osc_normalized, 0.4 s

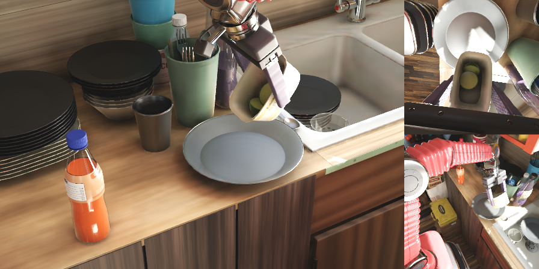R 556 62 1048, 12 -41 -90, 99 9 9, 85. Camera -291 634 1642, 73 -37 -57, -47 -88 -3

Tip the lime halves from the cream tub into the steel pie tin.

[-0.004, -0.100, -0.082, -0.432, -0.047, 0.037, -0.18]
